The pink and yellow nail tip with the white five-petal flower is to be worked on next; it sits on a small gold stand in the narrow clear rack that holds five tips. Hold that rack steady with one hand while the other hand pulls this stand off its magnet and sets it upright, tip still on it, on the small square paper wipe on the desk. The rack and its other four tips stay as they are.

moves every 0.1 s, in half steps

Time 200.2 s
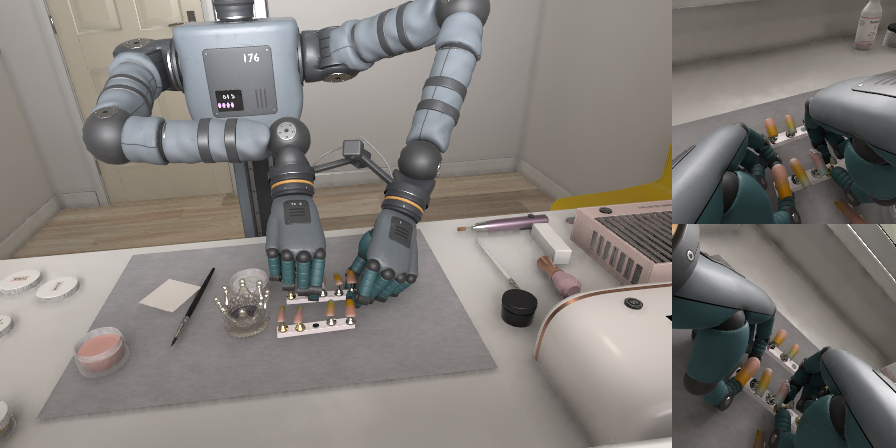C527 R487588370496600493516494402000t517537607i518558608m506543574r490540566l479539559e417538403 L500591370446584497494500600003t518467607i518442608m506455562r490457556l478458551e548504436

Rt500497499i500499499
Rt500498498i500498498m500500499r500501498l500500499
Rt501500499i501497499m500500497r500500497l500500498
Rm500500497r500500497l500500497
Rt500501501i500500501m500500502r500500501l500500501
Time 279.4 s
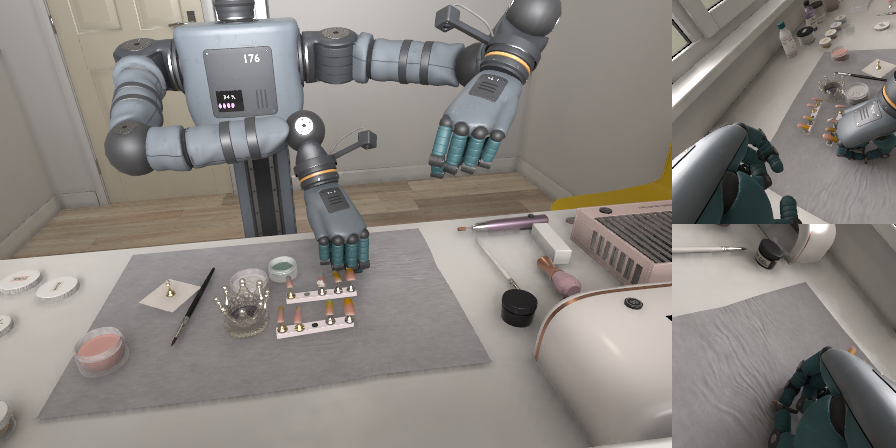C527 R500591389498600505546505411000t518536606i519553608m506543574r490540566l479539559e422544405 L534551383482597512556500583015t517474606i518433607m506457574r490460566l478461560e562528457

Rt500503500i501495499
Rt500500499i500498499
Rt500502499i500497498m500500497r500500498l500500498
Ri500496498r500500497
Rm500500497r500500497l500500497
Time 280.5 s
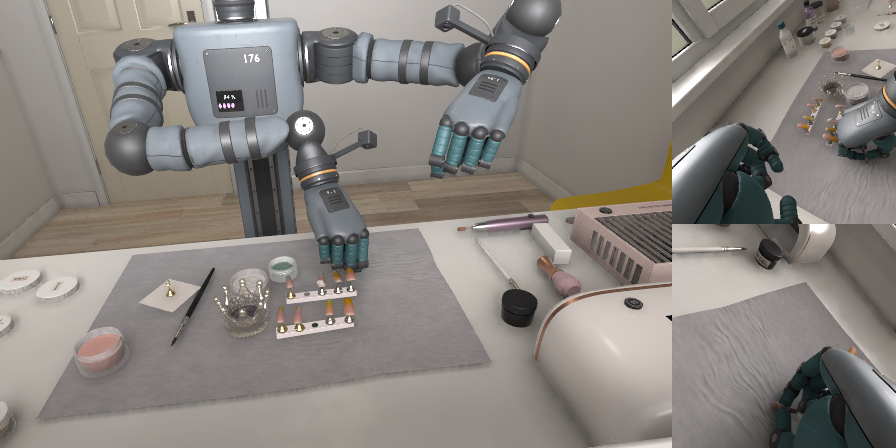C527 R500591390498600505546505411000t517536606i519551609m506543569r490541561l478540555e422544405 L534551383482597512556500583015t517474606i518433607m506457574r490460566l478461560e562528457

R496478506
R496470506e502480495
R498468505e503468492
R498468505e505460491
R499468507
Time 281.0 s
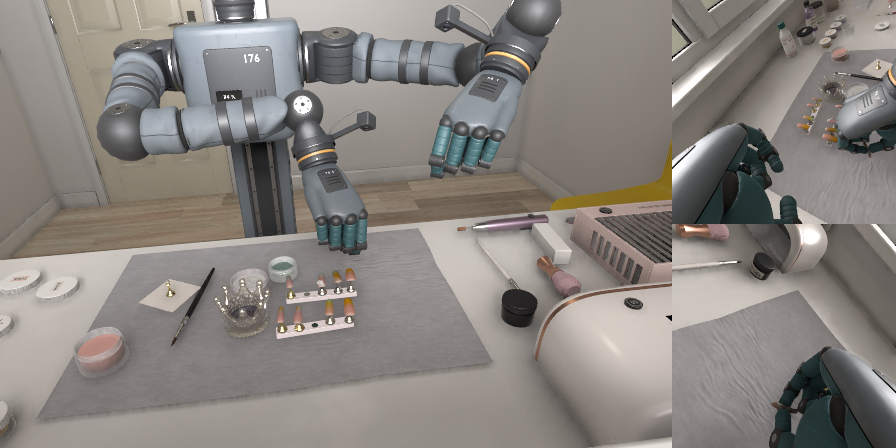C527 R500583391498600505546505411000t517536606i519551609m506543569r490541561l478540555e422537404 L534551383482597512556500583015t517474606i518433607m506457574r490460566l478461560e562528457

R499470507
R496474506
R497484503
hold
hold
hold
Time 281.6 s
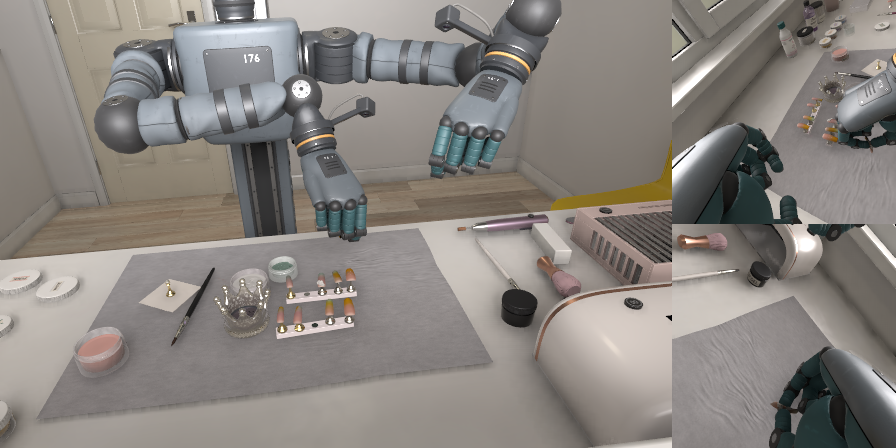C527 R500579391498600505546505411000t517536606i519551609m506543569r490541561l478540555e422534403 L534551383482597512556500583015t517474606i518433607m506457574r490460566l478461560e562528457

R484486503510508498500e487484495 Lt500495500i500505500
R468472503519518494500e472472490
R460464502523522492500e466478491
R457464501525522492500 Lt500498500
R455464502527522493500 L499500503t500502500
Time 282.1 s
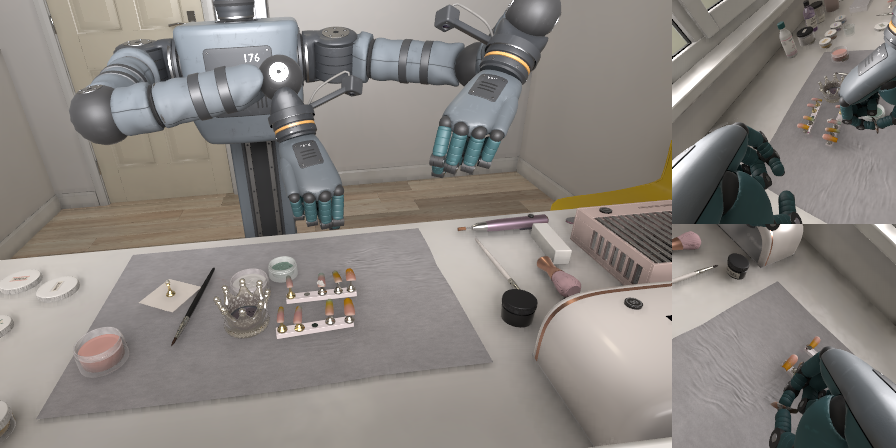C527 R493572392505598521533518407000t517536606i519551609m506543569r490541561l478540555e415530401 L534551383482597512556500583007t517469606i518437608m506457574r490460566l478461560e562528457

R452466501527522493500 Lt500502500i500502500m500500499r500499499l501500499
R451472497525522493500 Lt500501500i500501500m500500501r499500500l501500500
R452478494525522492500 Lt500499499m500500499r500500499l500500499
R462486497525522492500 Lt500498500m500500501r500500501l500500501
R469492498527524493500 Li500501500m500499500r500499500l500500499
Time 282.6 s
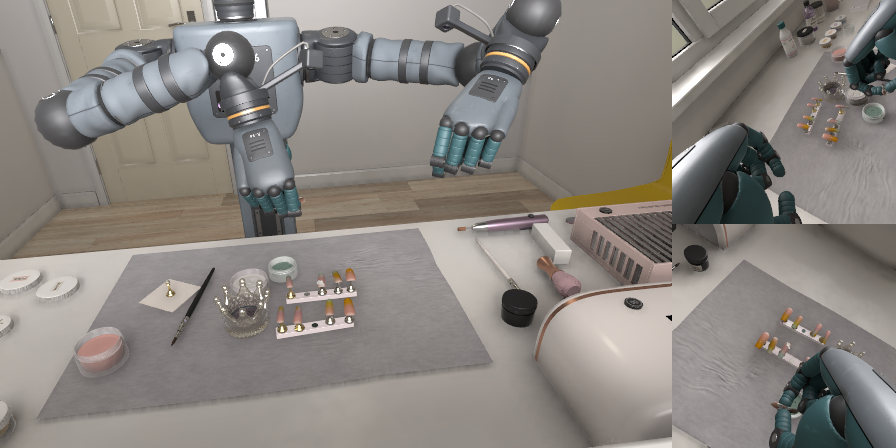C527 R481565392519589541515539409000t517536606i519551609m506543569r490541561l478540555e403531401 L534551383482597512556500583007t517470606i518438608m506457573r490460565l479461559e562528457

R471494497527524493500 Lm500500499r500500499
R469496494525522493500 Li500499500m500500501r500500501l501500500
R466498493525522492500 Li500499500m500500501r500500501l500500501
R465498493525522492500 Ll500500501
R463498494525522493500
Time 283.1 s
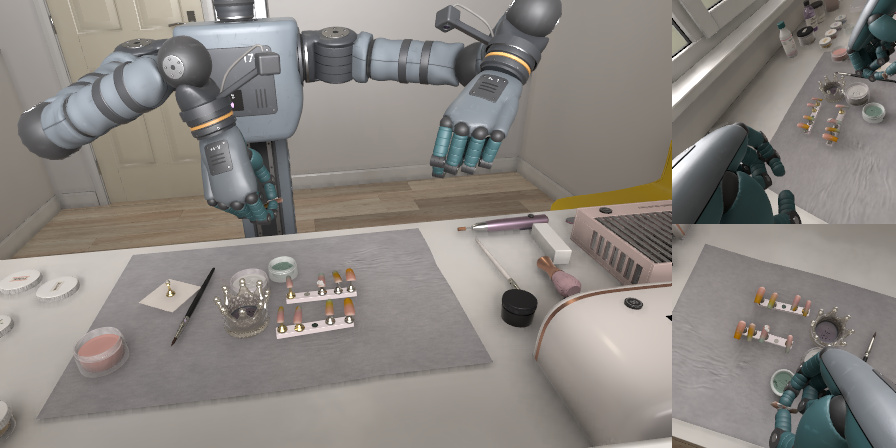C527 R474563391536575556500560420000t517536606i519551609m506543569r490541561l478540555e395535402 L534551383482597512556500583007t517469606i518437608m506457574r490460566l479461560e562528457

R463498494525522493500 L494500502
R463498494525522492500 L473502503501492502500
R463500494527522491500 L449506502501482506500
R463498494527522491500 L434506504501478506500
R463498496525522493500 L431506506501478506500e503494507
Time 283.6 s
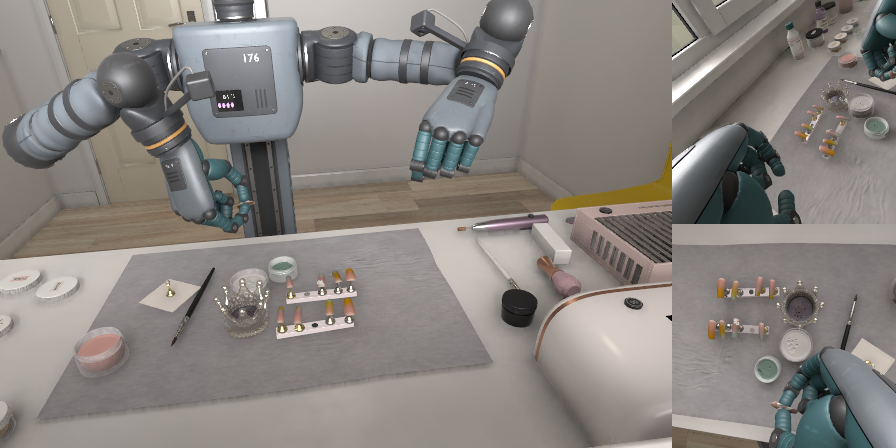C527 R464562389554556562490578438000t517536606i519551609m506543569r490541561l478540555e385540406 L525552383477597511547501588007t517469606i518437608m506456574r490460566l479461560e563529459

R465498493525522493500e469506513 L433508505501476508500e502496506
R465498493525522492500 L433506505499476509500
R463498494525522492500 L430506504501476506500
R463498494525522493500 L430508504501476506500
R463498494525522493500 L432508503501476508500
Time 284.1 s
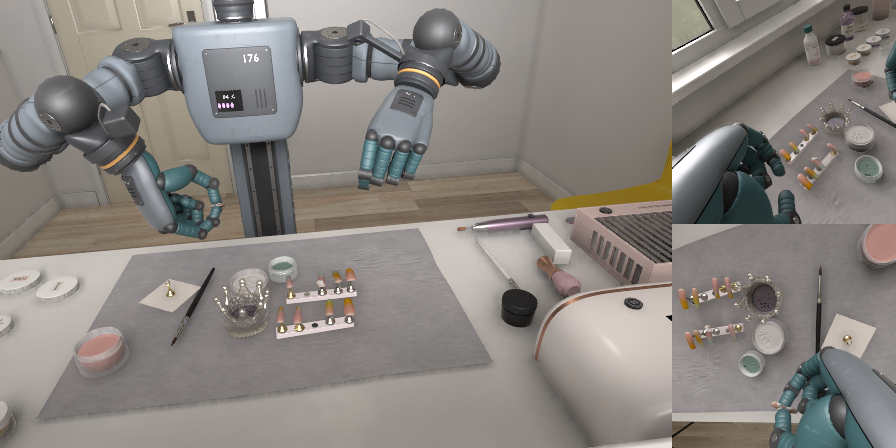C527 R455561387571537560485591462000t517536606i519551609m506543569r490541561l478540555e377542410 L506554384469595505526503597007t517469606i518437608m506456574r490460566l479461560e563529459

R465498495525522492500 L433508505501476508500
R465498495527524491500 L431506506501476508500
R465500495527522491500 L431506506501476508500
R470500496525522492500 L432508503501476506500
R474500496525522492500 L432508503501476506500
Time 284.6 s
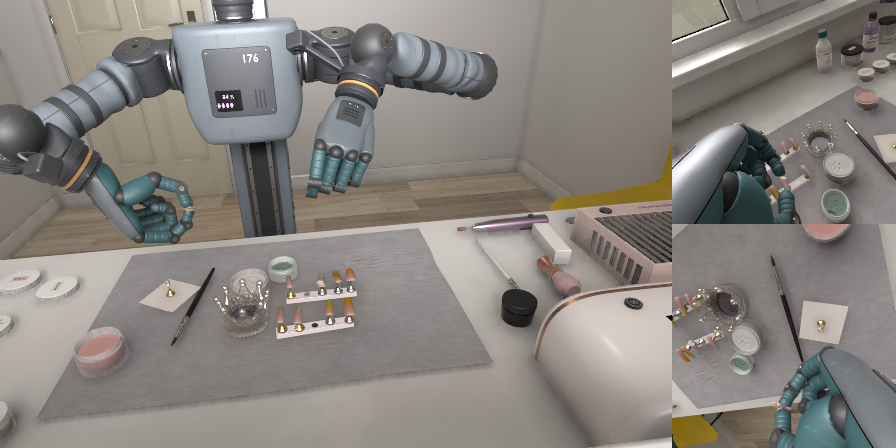C527 R447560384585516549488599488000t517536606i519551609m506543569r490541561l478540555e369545416 L487557385462593499503503600007t517469606i518437608m506456574r490460566l479461560e559532449

R477504497525522493500 L433508505501476508500
R477508497525522493500 L433508505501476508500
R469520494523520492500 L433508505501476508500
R462536488521518493500 L433508505501476506500e446510436
R467546488519518494500 L434510504501474506500
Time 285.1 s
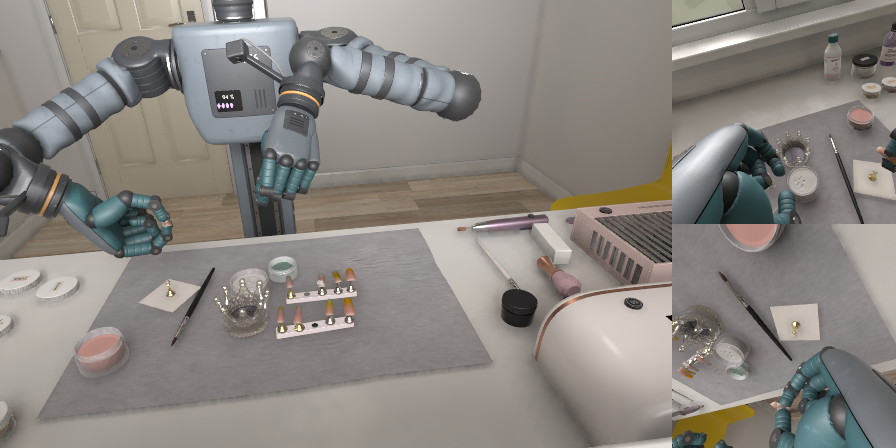C527 R439564381594501533495599513000t517536606i519551609m506543569r490541561l478540555e364548422 L468559385457590491481501598007t517469606i518437608m506456574r490460566l479461560e547536432

R479546492515516496500 L439514500501476508500
R487538495512512497500 L442526497501484506500
R492526497509508496500 L446534495
R498512501 L450540491
R501502502 L456546488
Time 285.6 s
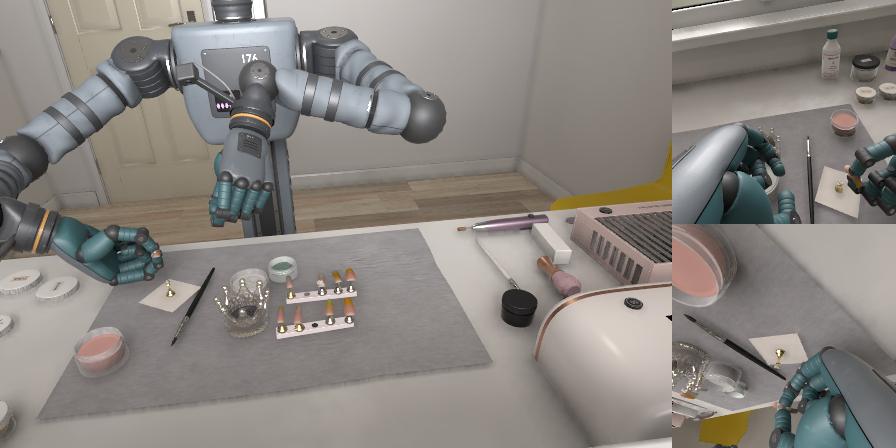C527 R435573379597494523501597524000t517536606i519551609m506543569r490541561l478540555e363552425 L452567383455588486469500595007t517469606i518437608m506456574r490460566l479461560e531542421

L457546486
L455544487e462518488
L459536489
L464528492
L471518493
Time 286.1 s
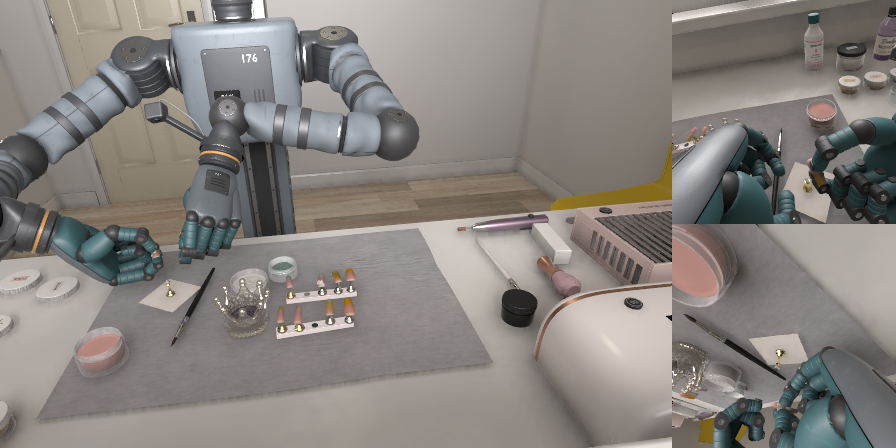C527 R435573379597494524500597524000t517536606i519551609m506543569r490541561l478540555e363552425 L440578380455588486469500595007t517469606i518437608m506456574r490460566l479461560e520547418

L478508494
L488502498
L498500501
hold
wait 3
R505498502 L505498502
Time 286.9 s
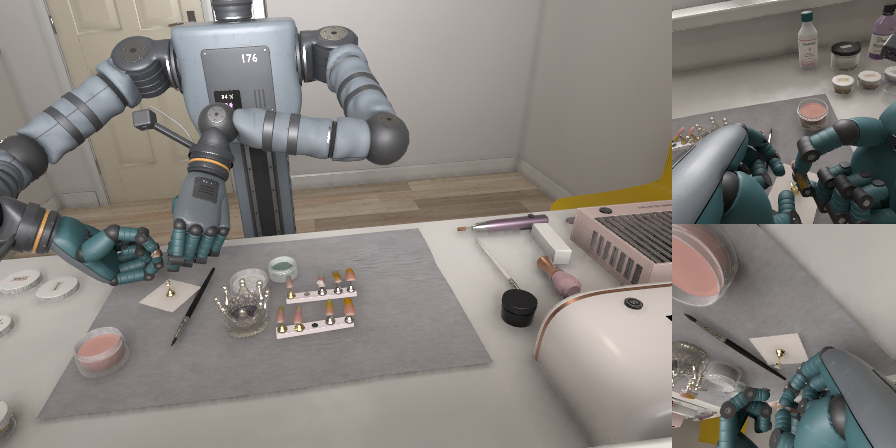C527 R435573379597494524500597524000t517536606i519551609m506543569r490541561l478540555e363552425 L437579378455588486469500595007t517469606i518437608m506456574r490460566l479461560e517548417

hold
hold
hold
L500500504500494500500
L496498506500488500500
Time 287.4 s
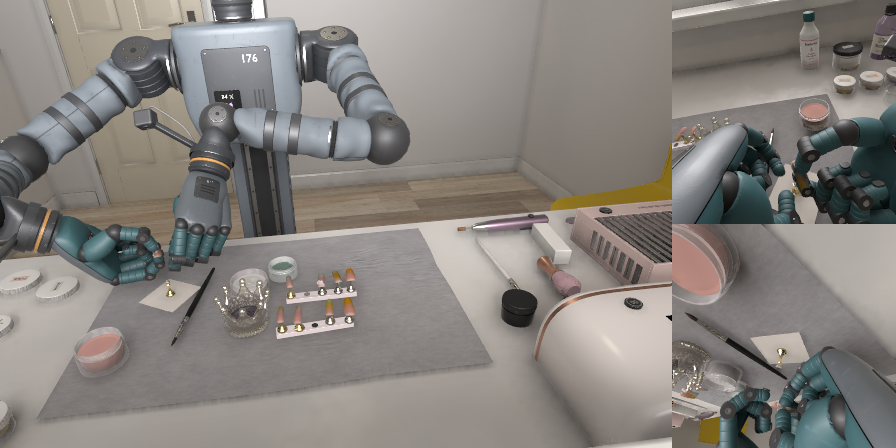C527 R436573379597494524500597524000t517536606i519551609m506543569r490541561l478540555e363552424 L437579379455588485467500595007t517469606i518437608m506456574r490460566l479461560e517548417

L493498505
L493500503
L494500501
L493500499500498500500
L492498497
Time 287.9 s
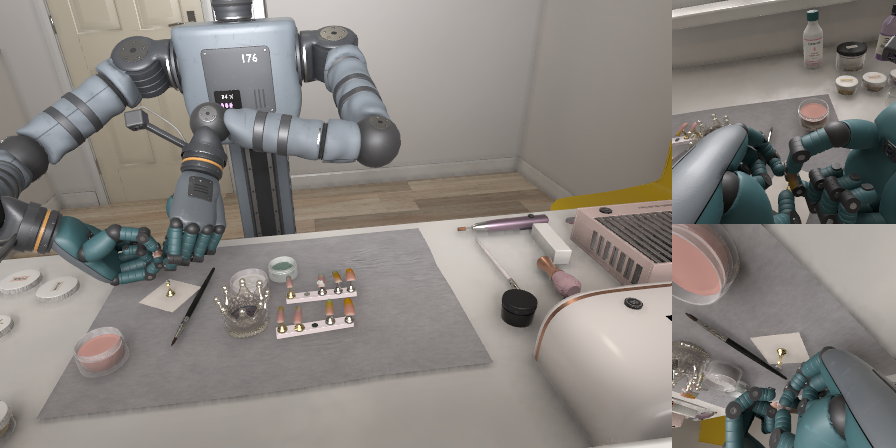C527 R436573379597494524500597524000t517536606i519551609m506543569r490541561l478540555e363552424 L435579379456588483464500593007t517469606i518437608m506456574r490460566l479461560e513549417

L493498499
L494498501
L496498500t501499500
L497498499
L498498501
